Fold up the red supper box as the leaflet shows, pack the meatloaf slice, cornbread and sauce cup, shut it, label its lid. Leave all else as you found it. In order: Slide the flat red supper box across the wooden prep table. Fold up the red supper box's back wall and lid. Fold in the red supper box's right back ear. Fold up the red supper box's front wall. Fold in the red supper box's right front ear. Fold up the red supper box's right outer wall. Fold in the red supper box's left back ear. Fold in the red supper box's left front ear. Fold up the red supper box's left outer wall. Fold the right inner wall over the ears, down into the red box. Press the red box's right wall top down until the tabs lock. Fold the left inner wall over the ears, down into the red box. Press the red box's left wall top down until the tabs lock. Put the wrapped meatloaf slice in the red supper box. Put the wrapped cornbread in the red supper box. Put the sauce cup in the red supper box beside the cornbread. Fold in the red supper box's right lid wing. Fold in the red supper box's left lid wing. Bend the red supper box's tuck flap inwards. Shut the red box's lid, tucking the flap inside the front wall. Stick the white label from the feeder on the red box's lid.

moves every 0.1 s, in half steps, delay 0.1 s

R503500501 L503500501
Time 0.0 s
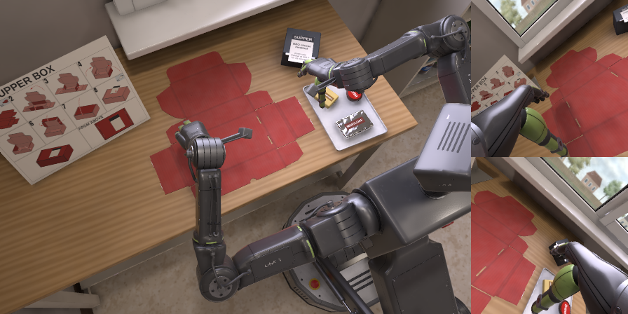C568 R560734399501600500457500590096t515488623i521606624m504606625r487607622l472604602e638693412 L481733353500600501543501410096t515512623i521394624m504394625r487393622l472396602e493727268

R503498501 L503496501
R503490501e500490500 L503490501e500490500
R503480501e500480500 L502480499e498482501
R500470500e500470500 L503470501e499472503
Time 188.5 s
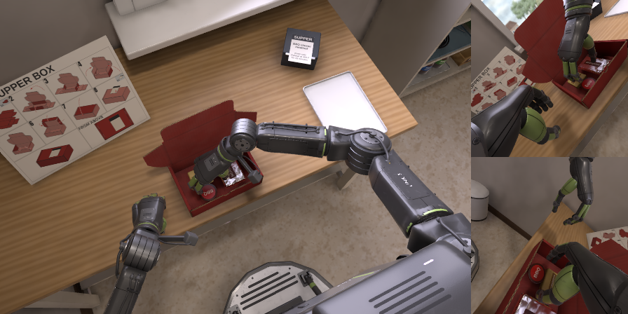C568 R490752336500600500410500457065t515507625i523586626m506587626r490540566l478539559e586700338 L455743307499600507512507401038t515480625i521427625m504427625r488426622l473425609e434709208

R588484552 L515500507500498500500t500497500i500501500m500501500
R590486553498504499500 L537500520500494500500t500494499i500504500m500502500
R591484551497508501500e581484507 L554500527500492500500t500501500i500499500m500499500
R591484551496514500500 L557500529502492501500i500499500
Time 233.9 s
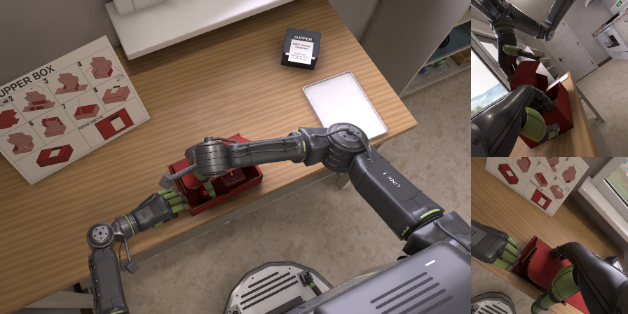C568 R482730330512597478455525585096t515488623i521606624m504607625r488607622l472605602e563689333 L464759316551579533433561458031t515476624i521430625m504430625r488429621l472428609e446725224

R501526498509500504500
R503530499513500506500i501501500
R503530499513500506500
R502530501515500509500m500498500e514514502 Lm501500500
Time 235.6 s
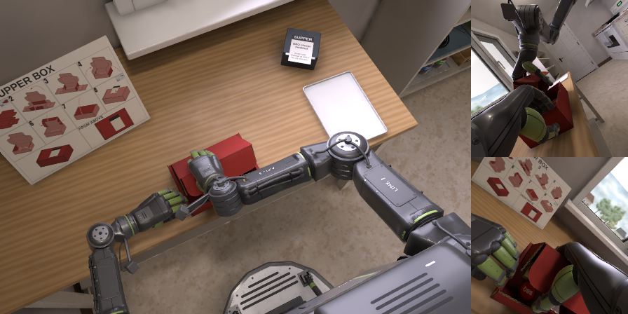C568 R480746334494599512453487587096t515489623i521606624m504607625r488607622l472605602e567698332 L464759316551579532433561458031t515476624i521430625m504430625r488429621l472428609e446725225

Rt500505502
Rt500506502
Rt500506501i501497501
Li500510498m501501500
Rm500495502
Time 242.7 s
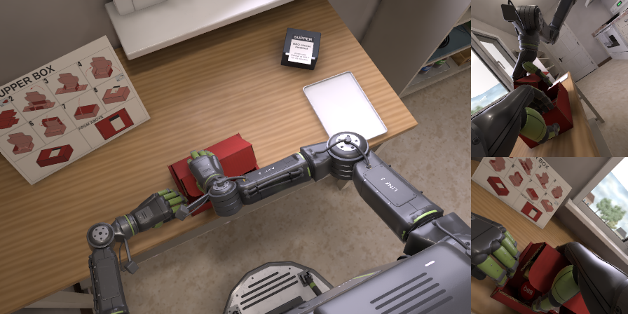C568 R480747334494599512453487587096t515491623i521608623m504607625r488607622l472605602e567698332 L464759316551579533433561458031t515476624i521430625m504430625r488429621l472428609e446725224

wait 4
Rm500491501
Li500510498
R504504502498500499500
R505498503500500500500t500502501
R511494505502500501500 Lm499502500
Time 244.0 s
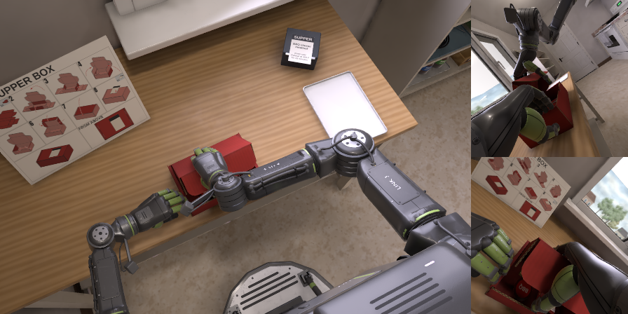C568 R483745337495600508453490588096t516490623i521607624m505606626r488607622l472605602e571697334 L464759316551579533433561458031t515476624i521430625m504430625r488429621l472428609e446725224

R525512527484502492500t499503501 Lm500502499
R522512524485502493500t498502501i500499501
R517510517i500498501m498492501
R508508506495500496500t498504501
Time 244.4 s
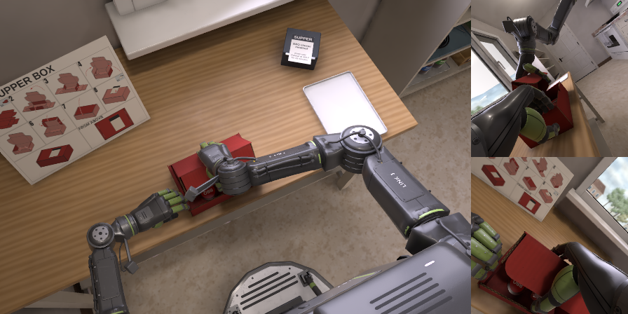C568 R487746340499600501453499588096t516489623i521607624m505606625r488607622l472605602e575697336 L464759316551579533433561458031t515476624i521430625m503430625r488429621l472428609e446725224

hold
Lm501502500
Rt497503501i500497501
Rm498493501
Rm497493501
Rt498504500
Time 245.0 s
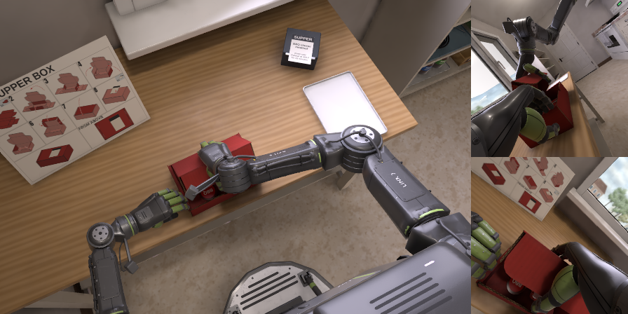C568 R487746340500600501452499588096t515488623i521607624m505606625r488607622l472605602e574697336 L464759316551579533433561458031t515476624i521430625m504430625r488429621l472428609e446725224

Ri500496501
Rt498504500i500495501
Rt498503501i499494501 Lm500501500
Rt498502501i499494502
Ri499492502
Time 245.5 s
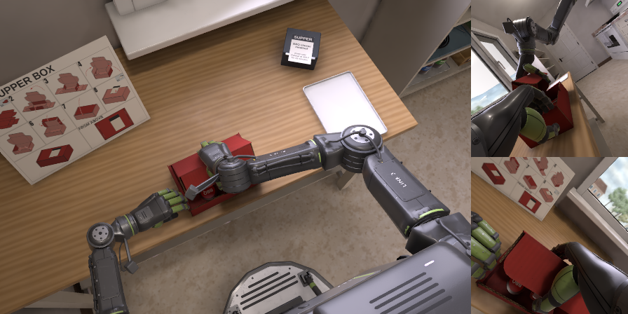C568 R487746341500600501452499588096t515490622i521606624m503606625r488607622l472605602e574697336 L464759316551579533433561458031t515476624i521430625m504430625r488429621l472428609e446725224

Ri499490503 Li500510497
Rt499504501i499489503m499493502
Ri499487504
hold
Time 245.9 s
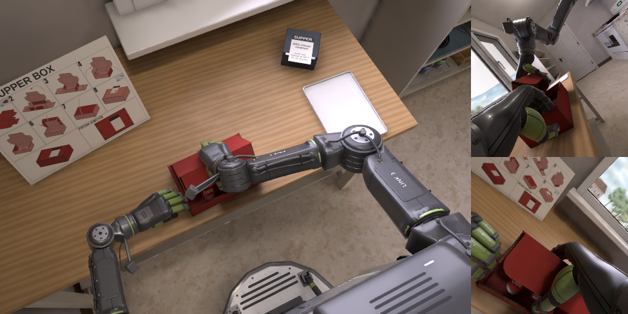C568 R487746341499600501452499588096t515489623i521605624m503606625r488607622l472605602e574697336 L464759316551579533433561458031t515476624i521430625m504430625r488429621l472428609e446725224

Ri499487503m500494501 Lm500501501
R506508501496502498500 Li499510498
Rt499503500
R507508499t500503500m500496500
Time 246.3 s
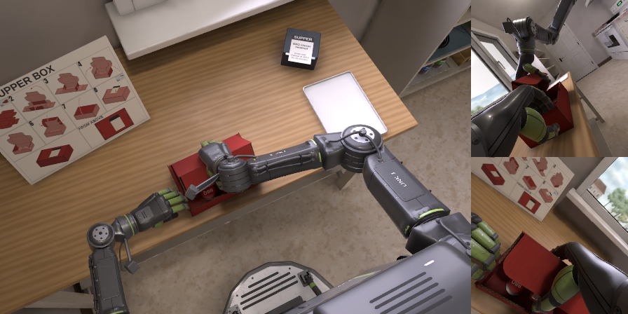C568 R487746341499600501452498588096t515490623i521603625m504605626r488607622l472605602e575697336 L464759316551579533433561458031t515476624i521430625m504430625r488429621l472428609e446725224

hold
Rt500502501
Rm500498501 Lm500501501
hold
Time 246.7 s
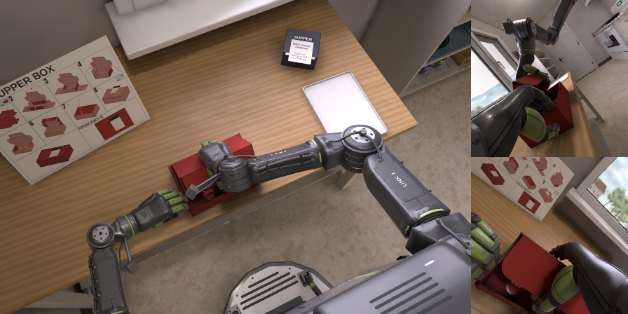C568 R487747341499600501452499588096t515490622i521602625m504604625r488607622l472605602e575697336 L464759316551579533433561458031t515476624i521430625m504430625r488429621l472428609e446725224

Li499510498
Rm499499500
hold
Rm499500500
hold
Rt500503500
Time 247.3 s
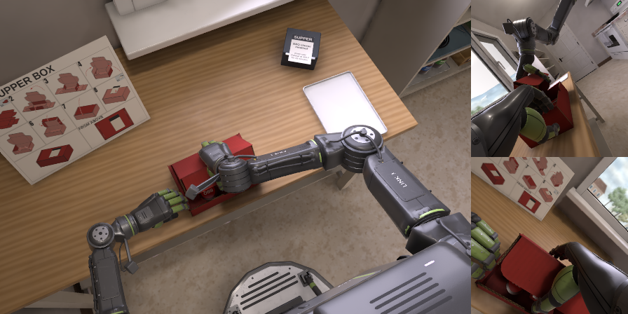C568 R487747341499600501452499588096t515489623i521603625m503605626r488607622l472605602e575697336 L464759316551579533433561458031t515476624i521430625m504430625r488429621l472428609e446725224

Rm500500499
Li500510498
Rt500503501m501501500
hold
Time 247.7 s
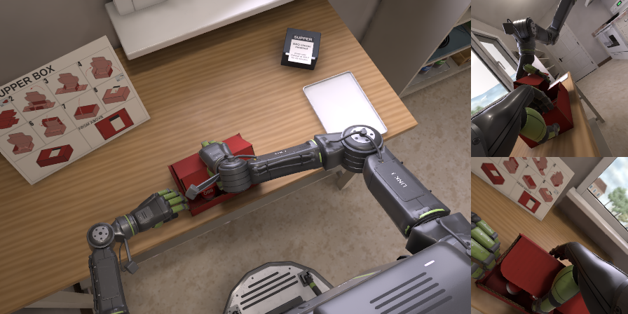C568 R487747341499600500452499588096t515490622i521603625m504605625r488607622l472605602e575697336 L464759316551579533433561458031t515476624i521430625m504430625r488429621l472428609e446725224

hold
Lm500500501
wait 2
Lm501500500
Li500509498m501500500
Lm500501500
Lm500501500
Lm499501500
hold
Ri498489502
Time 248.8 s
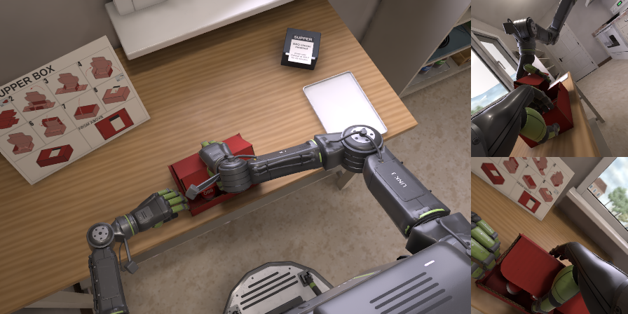C568 R487747341499600500452499588096t515490623i521603625m504606626r488607622l472605602e575697336 L464759316551579533433561458031t515476624i521430625m504430626r488429621l472428609e446725224

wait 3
Ri498488503
hold
Li499510498
hold
Ri498489502
Lm500502499
hold
hold
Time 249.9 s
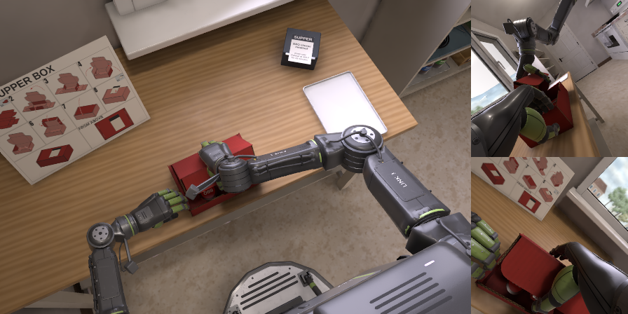C568 R487747341499600500452499588096t515490623i521603625m504606626r488607622l472605602e575697336 L464759316551579532433561458031t515476624i521430625m504430625r488429621l472428609e446725224

hold
hold
Lm501501500
Li500510498
hold
hold
hold
hold
Li500510498
hold
hold
Lm499501500
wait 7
Lm500502500
Ri499489503 Lm500502501
hold
hold
hold
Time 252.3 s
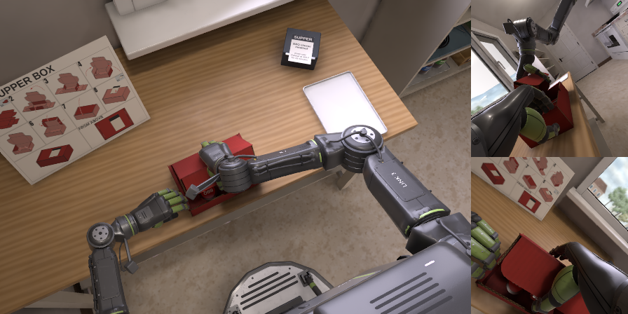C568 R487747341499600500452499588096t515490623i521603625m504606626r488607622l472605602e575697336 L464759316551579533433561458030t515476624i521431625m504431625r488429621l472428609e446725224

hold
R507510494509502504500 Lm501501500
R507512490518504508500i498489502e505508498
R506508492513504506500
Ri499491502 Lm500501500
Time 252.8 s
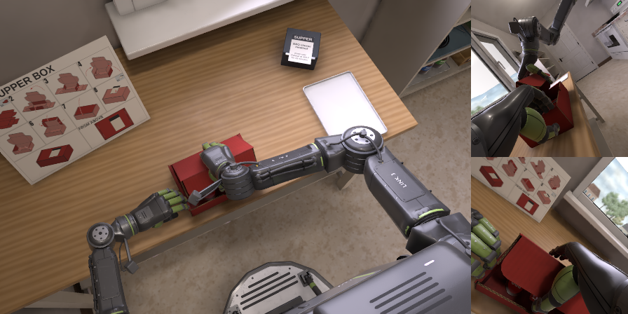C568 R488748340495599509454490588096t515490623i521601626m504606626r488607622l472605602e576698335 L464759316551579533433561458031t515476624i521430625m504430625r488429621l472428609e446725224

hold
hold
hold
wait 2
R498510504500500500500
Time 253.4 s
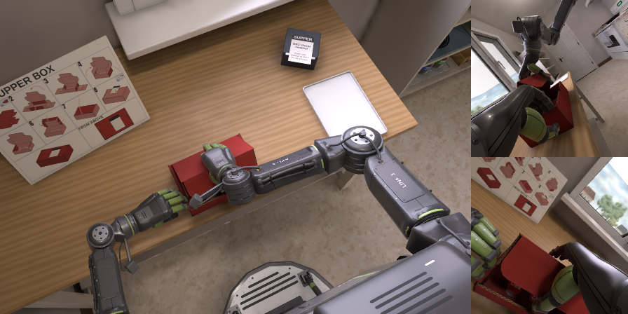C568 R488748340495599509454489588096t515490623i521601626m504606626r488607622l472605602e576698335 L464759316551579533433561458031t515476624i521430625m504430625r488429621l472428609e446725224

R497518507
R495522511498500499500t501503501i500493501
R494522513495500497500i500494501 Lm500501500
R496516509
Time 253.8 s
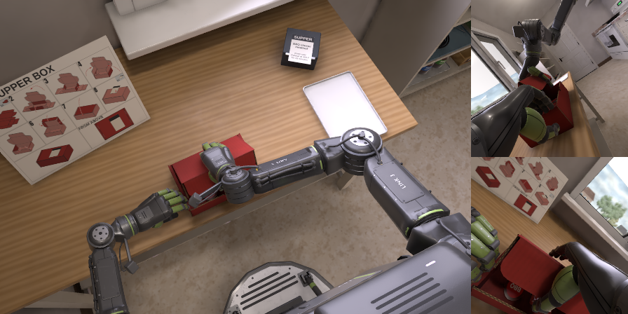C568 R487750342495599509454489588096t515490623i520599626m504606626r488607622l472605602e575699335 L464759316551579533433561458031t515476624i521430625m504430625r488429621l472428609e446725224

Li499509498
Rt501503501i501493502 Lm500501500
Lm500501500
Rt502502500 Lm501500500
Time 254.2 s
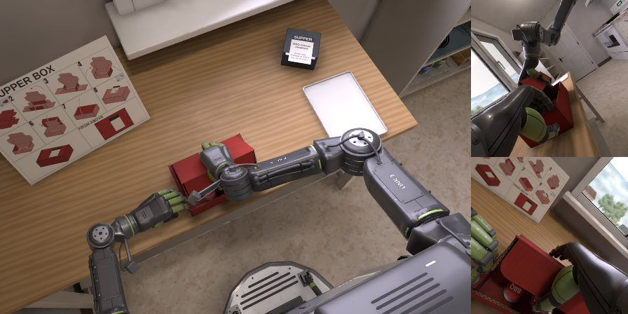C568 R486751342495599509454490588096t515490623i520599626m504606626r488607622l472605602e575699335 L464759316551580533433561458031t515476624i521430625m504430625r488429621l472428609e446725224

Ri501494501 Lm501500500
Li500509498
Rt501502501 Lm500501500
Ri500495501 Lm499501500
Ri500494502 Li500509498
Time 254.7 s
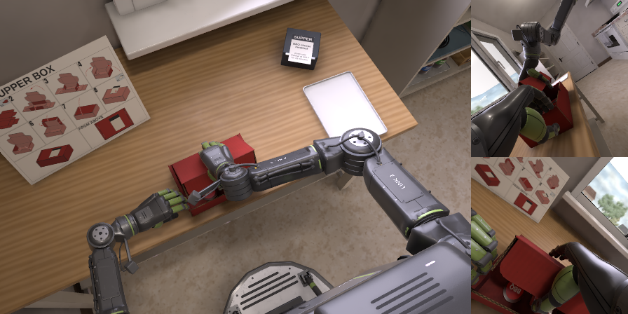C568 R487751342495599509454490588096t516489623i521600626m504606626r488607622l472605602e575699335 L464759316551580532433561458031t515476624i521430625m504430625r488429621l472428609e446725224

hold
Ri500494501
hold
Ri501496501 Li501509498
